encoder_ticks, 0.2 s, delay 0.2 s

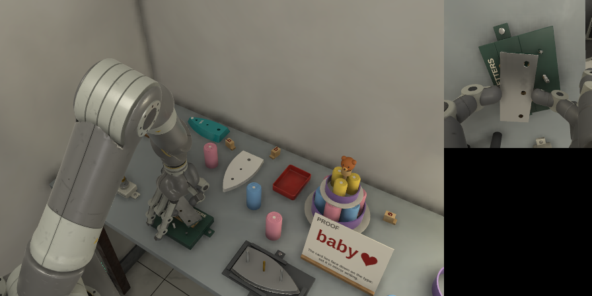R joints 5 30 38 126 -42 40 -136, 433 197 55, -2 0 -100, -100 -2 2, 40, tips 0 -35 159, 30 103 174, 0 29 160, -30 95 176. Torso joints 733. Base. Camera 141 -470 996, 39 60 -70, 80 -59 -5
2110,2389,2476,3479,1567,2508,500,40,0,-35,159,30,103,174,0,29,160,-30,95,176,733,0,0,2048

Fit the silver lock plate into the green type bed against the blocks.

2104,2392,2470,3480,1561,2502,510,25,0,-20,152,30,107,172,0,7,150,-30,95,176,733,0,0,2048
